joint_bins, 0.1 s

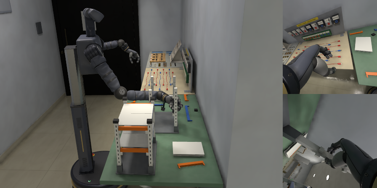R joints 29 18 -29 60 -62 -77 11, 601 -464 180, -18 -98 -3, 98 -18 0, 15, tips 16 30 124, 24 60 126, 7 60 125, -10 43 56, -22 42 51. L joints -46 65 48 126 67 -59 35, 408 422 306, 8 -25 -97, -98 -22 -3, 40, tips 15 -19 125, 24 -74 125, 6 -75 125, -10 -40 66, -22 -39 60. Torso joints 860. Base. Camera 214 -2009 903, 9 93 -36, 99 -11 -4

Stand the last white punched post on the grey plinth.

128 127 128 125 127 129 130 1 128 128 128 128 128 128 128 128 128 128 128 128 128 128 128 128 128 128 128 128 128 128 107 128 128 128 128 128 128 128 128 128 128 128 128 128 128 128 128 128 128 128
